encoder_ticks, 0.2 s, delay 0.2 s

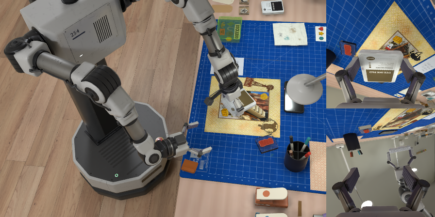R joints 103 -16 80 115 -68 -147, 636 79 171, 26 93 -25, -93 31 18, 96. L joints 121 -2 91 -15 -29 92, 603 265 153, 3 15 -99, -97 23 0, 90. Torso joints 684. Camera 1236 -440 1448, -51 31 -80, 65 75 -12
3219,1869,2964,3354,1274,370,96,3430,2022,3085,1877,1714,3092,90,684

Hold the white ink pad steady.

3073,1842,2746,3314,1176,320,96,3419,1930,2994,1993,1625,3147,78,684
